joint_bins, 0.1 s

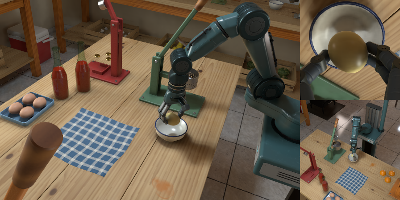R joints 22 -48 20 116 0 44 -21, 458 75 83, 1 0 -100, 68 73 0, 42, tips 0 -31 122, 10 25 123, -10 26 123. Torso joints 682. Camera 268 850 712, 28 -77 -58, -92 -39 8

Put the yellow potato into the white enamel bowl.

128 128 130 129 128 125 128 67 128 128 128 128 128 128 128 128 128 128
